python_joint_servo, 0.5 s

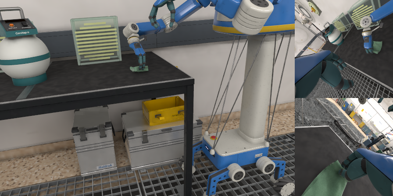R joints 42 38 -41 78 88 -74 -66, 565 -116 861, 0 0 -100, -9 100 0, 0, tips 16 43 123, 20 57 124, 4 54 123. L joints 46 50 -26 128 58 -94 39, 502 117 1099, -1 -1 -100, -90 43 0, 48, tips 15 -15 125, 21 -78 126, 4 -78 125. Torso joints 660. Base. Camera 818 1095 1172, -21 -90 -37, -97 25 -6
right.servo_j([0.734, 0.663, -0.717, 1.364, 1.535, -1.286, -1.150])
right.gripper.move(0.000)
right.move_thumb(0.016, 0.043, 0.123)
right.move_index(0.020, 0.057, 0.124)
right.move_middle(0.004, 0.054, 0.123)
left.servo_j([0.807, 0.879, -0.448, 2.239, 1.012, -1.639, 0.687])
left.gripper.move(0.048)
left.move_thumb(0.015, -0.015, 0.125)
left.move_index(0.021, -0.078, 0.126)
left.move_middle(0.004, -0.078, 0.125)
torso.move(0.660)
base.move(0.000, 0.000, 0.000)

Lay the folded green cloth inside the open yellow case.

right.servo_j([0.745, 0.821, -0.601, 1.540, 1.587, -1.348, -0.925])
right.move_thumb(0.018, 0.063, 0.113)
right.move_index(0.020, 0.041, 0.119)
right.move_middle(0.005, 0.050, 0.122)
left.servo_j([0.806, 0.880, -0.448, 2.241, 1.012, -1.639, 0.688])
left.move_thumb(0.015, -0.016, 0.125)
left.move_middle(0.004, -0.078, 0.126)
